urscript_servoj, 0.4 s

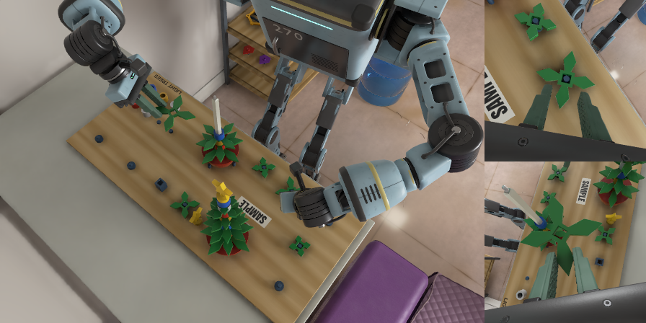R joints 133 43 -99 83 -48 82 -68, 540 -183 289, -15 51 -84, 96 28 0, 21. L joints 116 37 -111 85 125 -76 73, 475 177 68, -42 -31 -85, -59 81 -1, 35. Torso joints 410. Base. Camera 924 277 1007, -43 -26 -86, -51 86 -1
servoj([2.3237, 0.7555, -1.7218, 1.4414, -0.8415, 1.4340, -1.1872]) # right
rq_move(206) # right
servoj([2.0310, 0.6509, -1.9317, 1.4748, 2.1770, -1.3277, 1.2686]) # left
rq_move(173) # left
set_torso([0.410])
set_base([0.000, 0.000, 0.0000])

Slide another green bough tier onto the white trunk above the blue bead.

servoj([2.3342, 0.6385, -1.6584, 1.4055, -0.7951, 1.5692, -1.3111]) # right
rq_move(232) # right
